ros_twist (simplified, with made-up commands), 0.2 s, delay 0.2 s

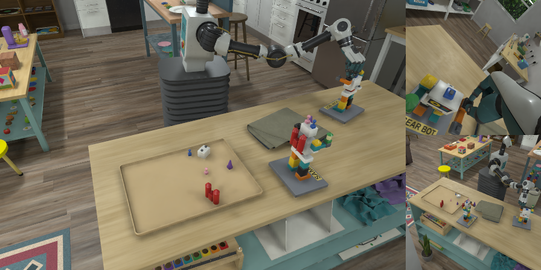R 646 -479 234, 0 -1 -100, 41 -91 1, 1, tips 15 35 124, 16 58 125, 7 44 67, -10 42 60, -22 40 54. Base. Camera -278 -1532 833, 15 77 -62, 98 -20 -1

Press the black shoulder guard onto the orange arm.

twist: {linear: {x: -0.002, y: 0.000, z: 0.004}, angular: {x: 0.00, y: 0.00, z: 0.00}}
gripper: {position: 0.000}
thumb: {thumb_x: 0.000, thumb_y: -0.005, thumb_z: 0.002}
index: {index_x: 0.000, index_y: 0.000, index_z: 0.000}
middle: {middle_x: 0.000, middle_y: 0.000, middle_z: 0.008}
ring: {ring_x: 0.005, ring_y: -0.006, ring_z: 0.017}
little: {little_x: -0.002, little_y: -0.005, little_z: 0.010}
cmd_vel: {linear: {x: 0.000, y: 0.000}, angular: {z: 0.00}}
